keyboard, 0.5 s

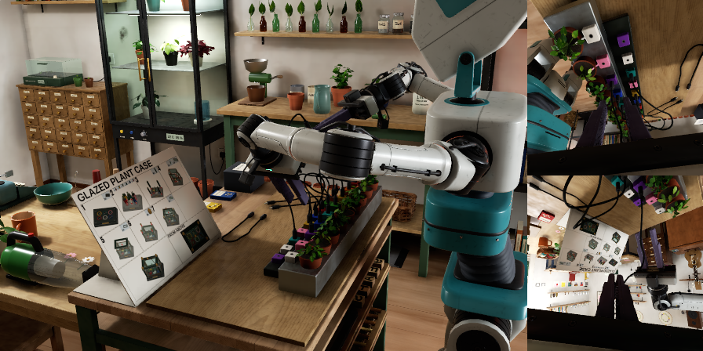R 123 385 1417, -85 39 -34, 30 -17 -94, 3. L 69 519 1295, 38 80 47, -83 7 56, 32. Base. Camera 721, -1 33 94, 100 3 0

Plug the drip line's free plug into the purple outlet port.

R> a59 f72 s8 k8 e8 j4 x3 L> a45 r67 w53 k19 q12 l7
